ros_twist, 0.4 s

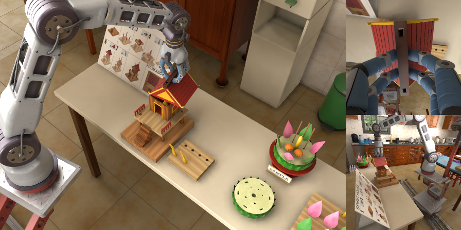R 765 -286 1113, 1 1 -100, -6 -100 -1, 10, tips 18 -14 145, 18 12 145, -18 13 145, -18 -12 145. Base. Camera -48 -718 1997, 56 30 -77, 48 -88 1

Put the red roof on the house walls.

twist: {linear: {x: -0.011, y: 0.072, z: -0.039}, angular: {x: 0.00, y: -0.01, z: -0.32}}
gripper: {position: 0.000}
thumb: {thumb_x: 0.000, thumb_y: 0.000, thumb_z: 0.000}
index: {index_x: 0.000, index_y: 0.000, index_z: 0.000}
middle: {middle_x: 0.000, middle_y: 0.000, middle_z: 0.000}
ring: {ring_x: 0.000, ring_y: 0.000, ring_z: 0.000}
cmd_vel: {linear: {x: 0.000, y: 0.000}, angular: {z: 0.000}}
